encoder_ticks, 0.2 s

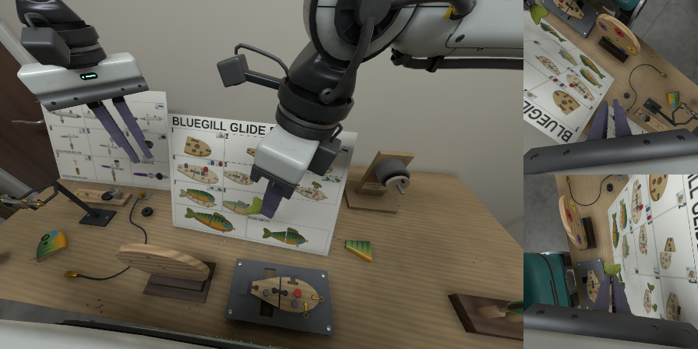R joints 116 21 -89 113 -63 79 -158, 322 16 199, 0 18 -98, 94 -34 -7, 6. L joints 140 57 -120 107 118 -96 -91, 401 295 227, 0 0 -100, -70 72 0, 13. Torso joints 388. Base. Head 7 46. Camera 150 10 458, 69 8 -72, 12 -99 0
3372,2283,1035,3329,1327,2951,256,6,3639,2693,682,3263,3392,957,1008,13,388,0,0,2048,2127,2572

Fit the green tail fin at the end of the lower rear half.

3339,2274,1026,3429,1261,2889,267,7,3639,2693,682,3263,3392,957,1008,13,388,0,0,2048,2126,2572
